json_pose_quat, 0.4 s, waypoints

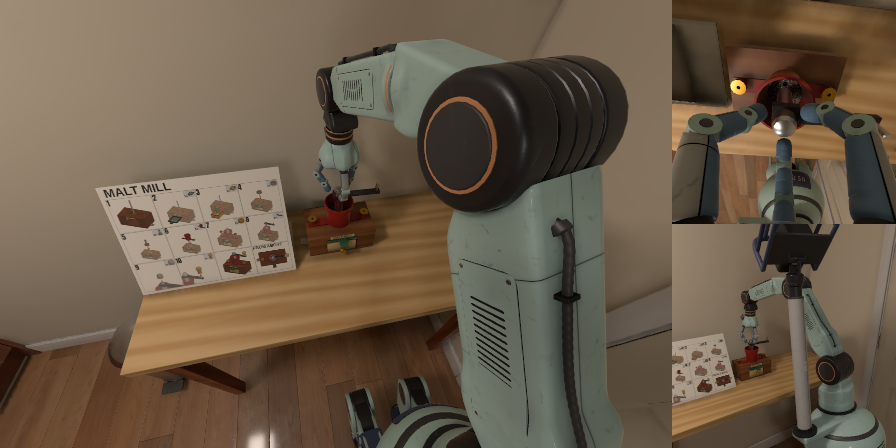R 528 96 1009, 0 0 -100, -42 -91 0, 40, tips 0 -28 147, 24 14 147, -25 14 146. Base. Camera 51 196 1458, 62 -12 -77, -19 -98 0
{"arm": {"position": [0.528, 0.096, 1.009], "rotation": [0.001, -0.977, 0.214, 0.000], "gripper": 0.040, "thumb": [0.000, -0.028, 0.147], "index": [0.024, 0.014, 0.147], "middle": [-0.025, 0.014, 0.146]}, "base": [0.000, 0.000, 0.000]}

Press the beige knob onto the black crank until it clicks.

{"arm": {"position": [0.521, 0.084, 1.032], "rotation": [0.001, -0.977, 0.212, 0.000], "gripper": 0.042, "thumb": [0.000, -0.029, 0.146], "index": [0.025, 0.015, 0.147]}}
